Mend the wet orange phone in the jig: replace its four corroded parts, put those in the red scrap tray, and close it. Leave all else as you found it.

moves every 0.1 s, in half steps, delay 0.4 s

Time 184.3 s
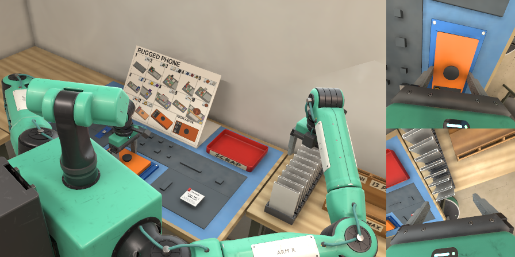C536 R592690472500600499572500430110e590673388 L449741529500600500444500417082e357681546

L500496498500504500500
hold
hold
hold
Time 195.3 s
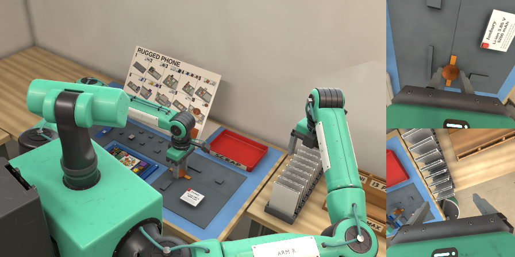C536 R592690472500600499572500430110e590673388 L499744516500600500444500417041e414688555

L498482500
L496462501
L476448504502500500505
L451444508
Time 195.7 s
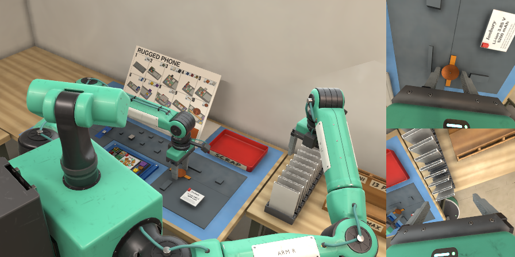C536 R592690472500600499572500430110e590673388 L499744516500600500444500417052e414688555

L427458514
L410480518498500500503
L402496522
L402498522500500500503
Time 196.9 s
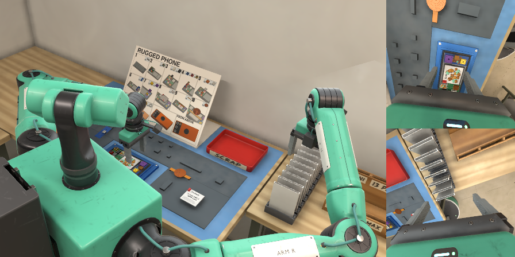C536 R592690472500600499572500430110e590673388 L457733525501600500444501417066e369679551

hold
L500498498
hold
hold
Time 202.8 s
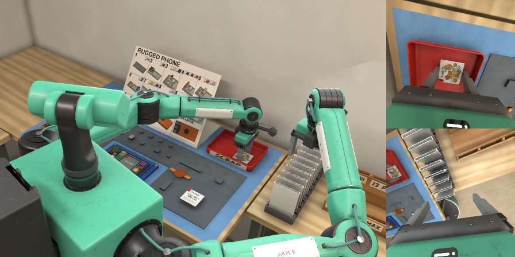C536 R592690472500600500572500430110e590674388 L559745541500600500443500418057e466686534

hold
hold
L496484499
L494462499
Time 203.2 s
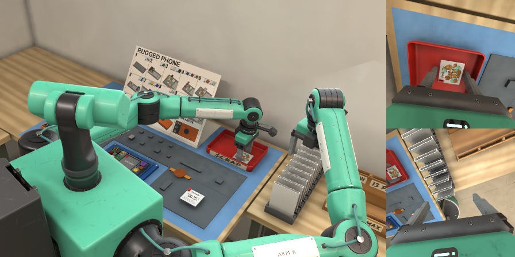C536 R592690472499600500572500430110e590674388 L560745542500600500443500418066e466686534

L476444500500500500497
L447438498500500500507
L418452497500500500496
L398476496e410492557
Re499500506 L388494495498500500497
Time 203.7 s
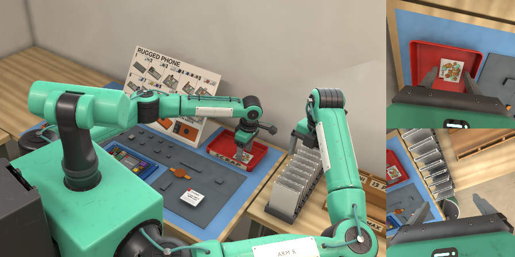C536 R592690472499600500572500430110e590674388 L559742542500600500443500418066e465685534

L386500496
L388498495498500500496
L388500495
L388500495498500502496
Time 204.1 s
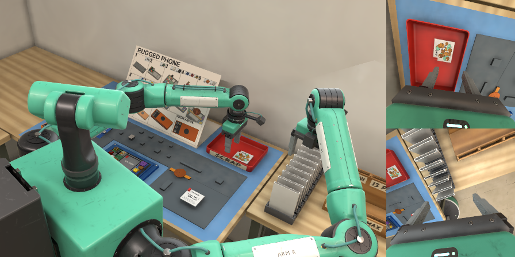C536 R592690472500600500572500430110e590674388 L544732541501600501443501418059e450681545

L388500495
L388500495498500502496
L388500493
L388500493500500500496
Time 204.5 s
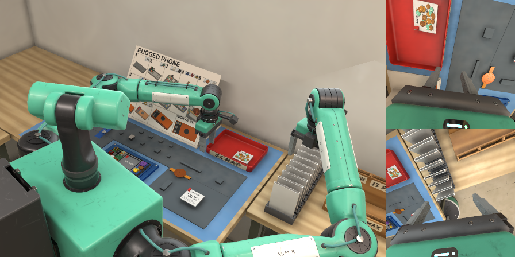C536 R592690472500600500572500430110e590674388 L521732540501600500443501418052e427682554

L388500495
L388500495498500502497e395490490
L390500493
L390498495498500502496
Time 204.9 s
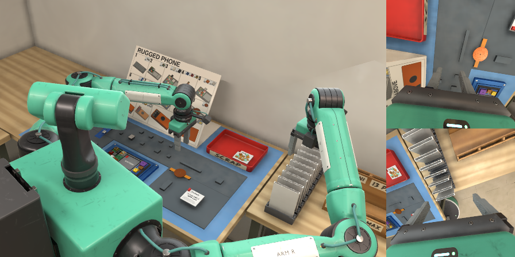C536 R592690472500600500572500430110e590674388 L497732540501600500443501418044e405683557

L388498495
L392502495500500500496
L398508494
L420516494
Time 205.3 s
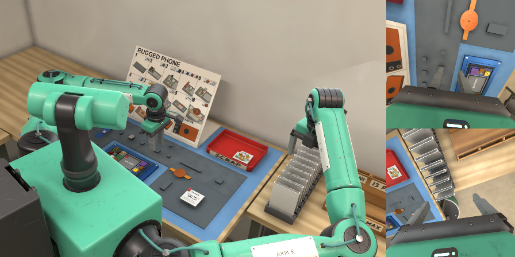C536 R592690472500600499572500430110e590674388 L473732539501600500443501418037e381681554

L455524497
L486524498
L498514498
hold
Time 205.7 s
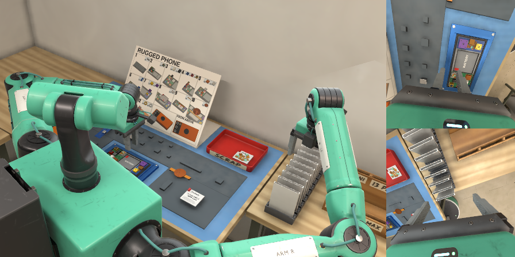C536 R592690472500600499572500430110e590674388 L453733538501600501443501418029e357680546

hold
hold
hold
hold
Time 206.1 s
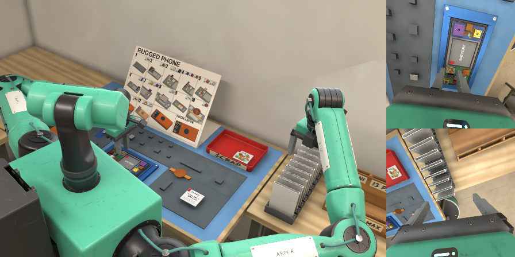C536 R592690472500600499572500430110e590674388 L445738538500600500443500418029e351680543

hold
L500504498
L500510500
L500514500
L500514498
L499510496
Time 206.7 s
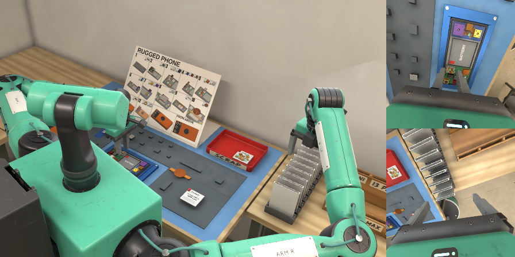C536 R592690472500600499572500430110e590674388 L445738538500600500443500418029e351680543

hold
hold
L500498498500500500494
hold
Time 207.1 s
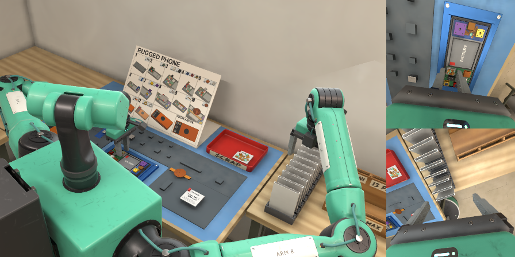C536 R592690472500600499572500430110e590674388 L445741538500600500443500418029e351681543

L500498500500500500494
L500498498500500500494
hold
L498498498500500500494
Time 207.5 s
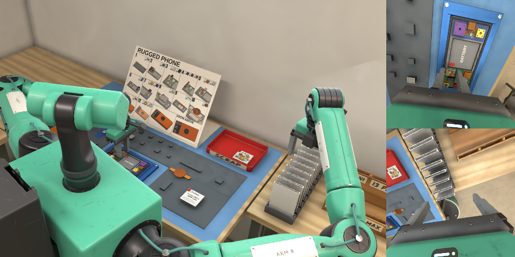C536 R592690472500600499572500430110e590674388 L445741538500600500443500418028e351681543

hold
L500498498500496500500
L500496498500492500500
L500494498
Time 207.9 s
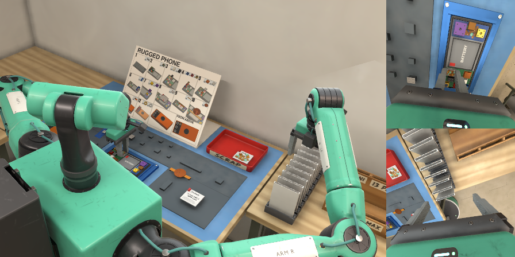C536 R592690472500600499572500430110e590674388 L445741538500600500443500418021e352681543

L500494498
L500494498500504500500
L500494498500508500500
hold
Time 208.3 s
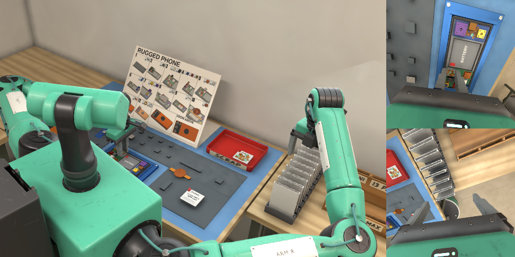C536 R592690472500600499572500430110e590674388 L445741538500600500446500416021e351681543

hold
hold
L502474498
L512452498e516486510
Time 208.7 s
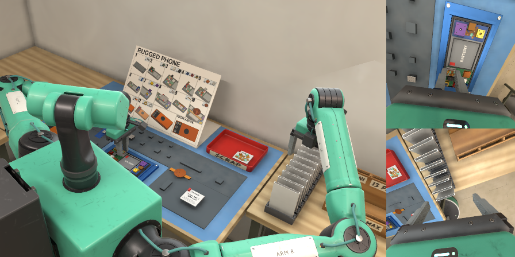C536 R592690472500600499572500430110e590674388 L445740538500600500444500417021e351681543

L546452499
L581466501
L604482504
L610492503
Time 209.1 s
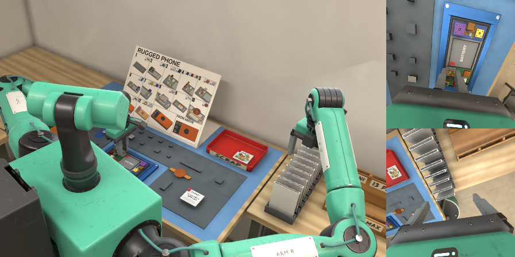C536 R592690472500600499572500430110e590674388 L445738538500600500443500418021e351681543

L609496501
L611498501
L611498501e616500518
L610498503
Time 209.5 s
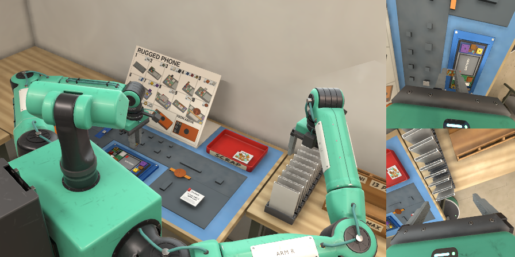C536 R592690472500600499572500430110e590674388 L460731539500600499443499418021e367680550

L610498505
L610498505
L609498511
L608498519
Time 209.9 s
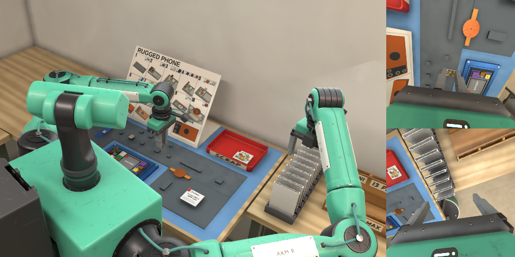C536 R592690472500600499572500430110e590674388 L484731539500600499443499418021e392682556

L602500532
L594504546e592492477
L575526553e573502476
L555548552504500497500
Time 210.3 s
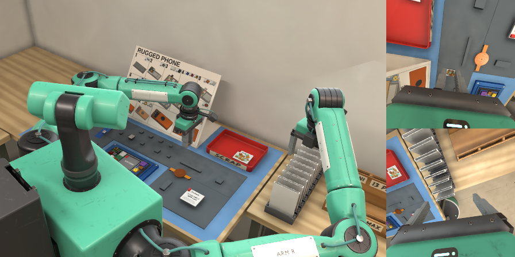C536 R592690472500600499572500430110e590674388 L508731541500600499443499418021e416682556

L528560534
L508556515
L499536506
L496520503
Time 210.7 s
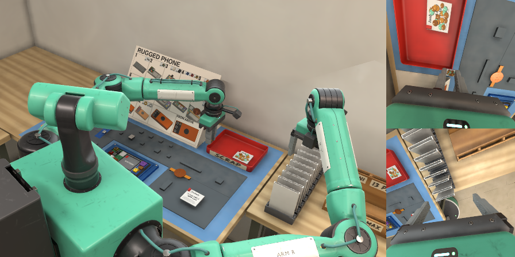C536 R592690472499600499572500430110e590674388 L528733550500600499443499418021e435682551

L496506501500500500500
hold
hold
hold
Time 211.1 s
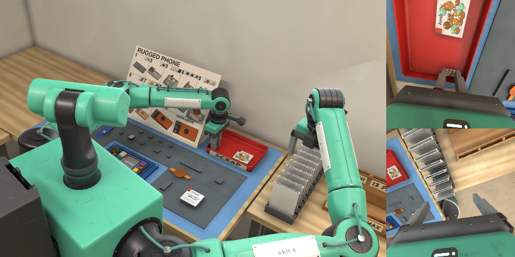C536 R592690472500600499572500430110e590673387 L533744554500600500443500418021e439687549

hold
L496500501
hold
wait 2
L496500501500500500515
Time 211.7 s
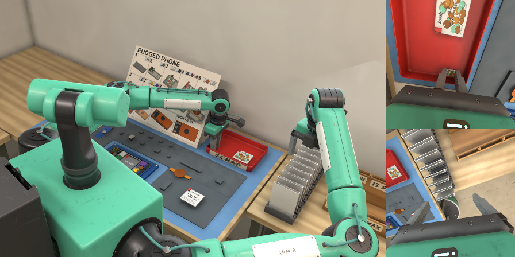C536 R592690472500600500572500430110e590673387 L533745554500600500443500418021e439687549

L496500501500500500508
L498498498
hold
L498484498
L497462496
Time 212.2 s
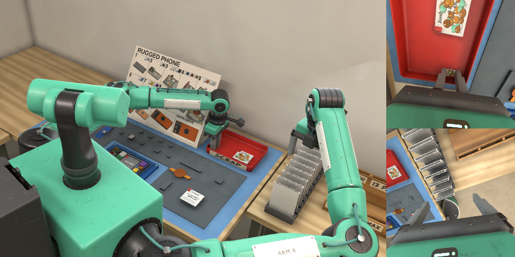C536 R592690472500600500572500430110e590673387 L532745554500600500443500418033e438687549

L485444484
L463436461
L439450447
L418476444e434492520
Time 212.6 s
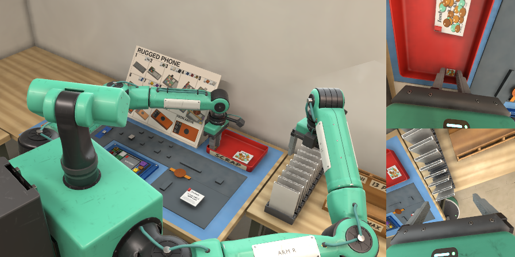C536 R592690472500600499572500430110e590673387 L532744554500600500443500418029e438687550

L405494460
L395498486
L390500511
L393500527
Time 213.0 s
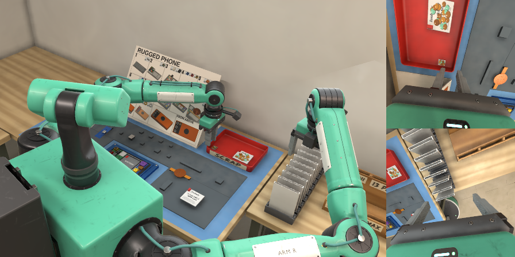C536 R592690472499600500572500430110e590673387 L525733548501600500443501418029e431683552

L394500535
L397500539e400490498
L397500543
L397498543
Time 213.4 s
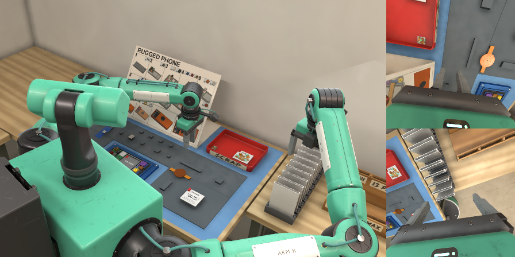C536 R592690472499600500572500430110e590673387 L504732544501600501443501418029e411683556

L397498541
L397498541
L401500540
L405502537
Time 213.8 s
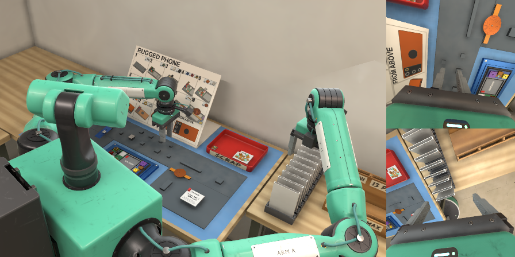C536 R592690472500600499572500430110e590673387 L485732551501600500443501418029e388682556

L425510528
L458522517
L483524507
hold
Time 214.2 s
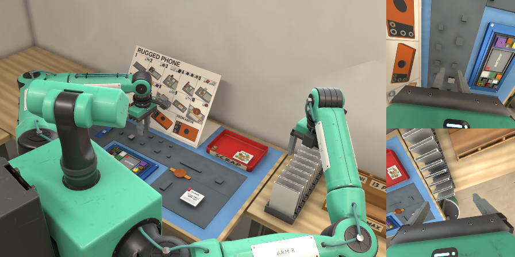C536 R592690472500600499572500430110e590673387 L460733562501600500443501418029e367681550

hold
hold
hold
hold
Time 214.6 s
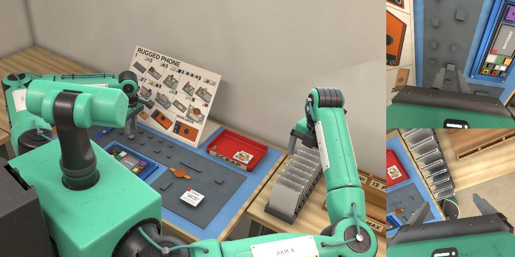C536 R592690472500600499572500430110e590673388 L449736566501600500443500418029e358681546

hold
L500498498
L502498498
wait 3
L501508496
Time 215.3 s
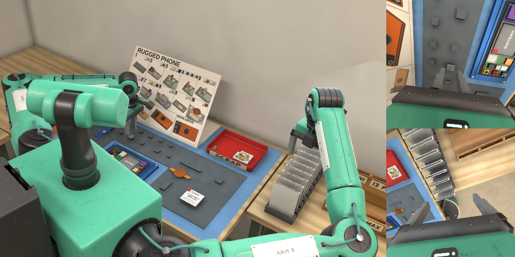C536 R592690472500600499572500430110e590673388 L449737566500600500443500418029e357681546

L503518495e511500504
L503524495
L502524498
L498516498
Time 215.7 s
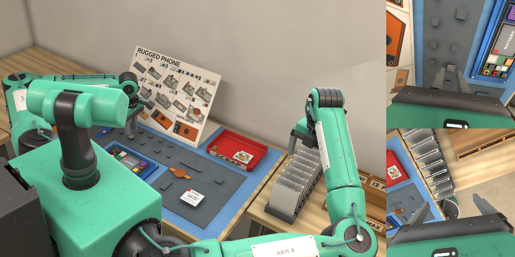C536 R592690472500600499572500430110e590673388 L449737566500600500443500418029e358681546

hold
L500498498
L501498496500500500496
hold
